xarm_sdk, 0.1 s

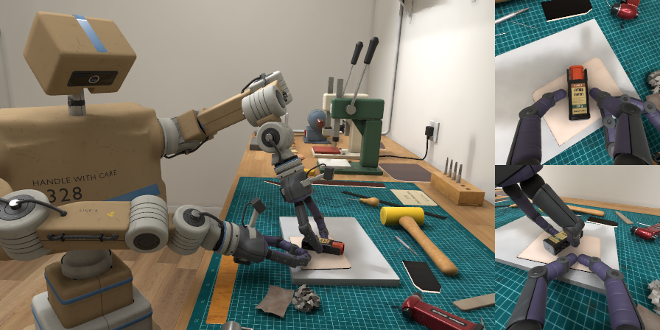R 553 245 28, 40 86 -33, 90 -43 0, 0, tips 0 -8 145, 0 7 145. L 548 304 37, 49 10 -86, 41 -90 13, 37, tips 0 27 146, 0 -26 147. Camera 994 -281 384, -73 63 -25, 65 76 1
right.set_servo_cartesian([552.5, 244.8, 27.8, 179.6, -71.0, 65.2])
right.set_gripper_position(0)
right.move_thumb(0.0, -8.4, 144.9)
right.move_index(0.0, 7.2, 144.9)
left.set_servo_cartesian([548.3, 303.6, 37.1, 171.7, -29.3, 28.6])
left.set_gripper_position(247)
left.move_thumb(0.0, 27.4, 146.0)
left.move_index(0.0, -25.8, 146.6)

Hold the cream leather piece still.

right.set_servo_cartesian([553.4, 244.3, 24.6, 179.4, -70.7, 65.2])
right.set_gripper_position(20)
right.move_thumb(0.0, -9.2, 145.6)
right.move_index(0.0, 9.6, 145.8)
left.set_servo_cartesian([548.5, 303.6, 39.3, 171.7, -29.3, 28.6])
left.set_gripper_position(322)
left.move_thumb(0.0, 33.4, 146.0)
left.move_index(0.0, -33.3, 146.6)
